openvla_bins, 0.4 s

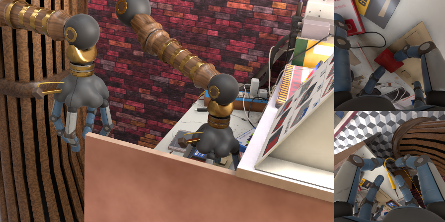R -220 72 1162, -9 90 42, 21 -39 89, 50, tips 0 -35 179, 35 0 178, 0 34 179, -34 0 179. L 123 200 1293, -9 91 40, -96 -19 22, 37, tips 0 28 163, 128 0 171, 0 -28 163, -124 0 173. Base. Camera 739, 8 -91 -41

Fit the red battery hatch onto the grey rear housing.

128 128 128 128 128 128 64 128 128 128 128 128 128 128 128 128 128 128 128 128 115 135 128 128 128 29 128 128 128 128 128 128 128 128 128 128 128 128 128 128 128
